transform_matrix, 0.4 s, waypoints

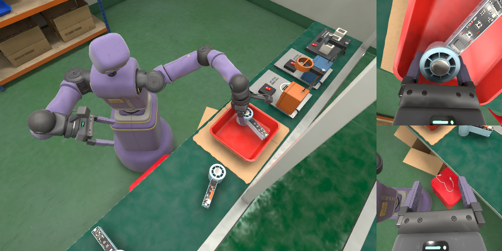R 414 54 196, -12 84 -53, 99 14 0, 68. L 259 536 53, 13 31 -94, 91 -41 -1, 57. Camera 753 273 778, -53 4 -85, 3 100 2
right matrix: -0.079 0.990 -0.119 0.414 0.525 0.142 0.839 0.054 0.847 0.004 -0.531 0.196; gripper: 0.068
left matrix: 0.385 0.913 0.133 0.259 0.857 -0.408 0.314 0.536 0.341 -0.007 -0.940 0.053; gripper: 0.057

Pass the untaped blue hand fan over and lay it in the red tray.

right matrix: -0.079 0.990 -0.119 0.414 0.526 0.142 0.839 0.054 0.847 0.004 -0.531 0.196
left matrix: 0.385 0.913 0.134 0.259 0.857 -0.407 0.315 0.536 0.342 -0.006 -0.940 0.046; gripper: 0.047
